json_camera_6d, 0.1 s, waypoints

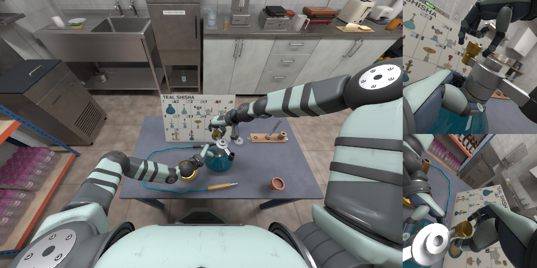R 72 -8 646, 0 57 82, -87 -41 28, 30, tips 11 10 104, 13 69 105, 6 36 61, -8 34 55. L 98 83 688, 97 6 23, 9 82 -57, 50, tips 14 -11 104, 18 -71 106, 4 -76 105, -10 -85 102. Base. Head 0 55. Camera 1459, 0 -57 -82
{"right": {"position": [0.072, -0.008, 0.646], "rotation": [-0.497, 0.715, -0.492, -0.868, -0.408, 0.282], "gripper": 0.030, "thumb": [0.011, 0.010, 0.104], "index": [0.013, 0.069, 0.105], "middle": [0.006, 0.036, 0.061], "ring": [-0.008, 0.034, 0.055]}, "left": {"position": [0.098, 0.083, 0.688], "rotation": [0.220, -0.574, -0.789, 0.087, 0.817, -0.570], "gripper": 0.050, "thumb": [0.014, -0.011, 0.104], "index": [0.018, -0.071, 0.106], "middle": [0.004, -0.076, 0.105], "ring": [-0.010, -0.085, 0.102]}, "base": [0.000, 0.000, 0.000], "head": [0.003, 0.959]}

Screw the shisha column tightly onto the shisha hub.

{"right": {"position": [0.072, -0.008, 0.646], "rotation": [-0.484, 0.719, -0.499, -0.875, -0.398, 0.277], "gripper": 0.031, "thumb": [0.012, 0.010, 0.104], "index": [0.013, 0.069, 0.105], "middle": [0.006, 0.036, 0.062], "ring": [-0.008, 0.034, 0.055]}, "left": {"position": [0.098, 0.084, 0.688], "rotation": [0.228, -0.565, -0.793, 0.078, 0.822, -0.564], "gripper": 0.035, "thumb": [0.011, -0.037, 0.099], "index": [0.019, -0.055, 0.104], "middle": [0.004, -0.066, 0.104], "ring": [-0.011, -0.081, 0.103]}, "base": [0.000, 0.000, 0.000], "head": [0.003, 0.958]}
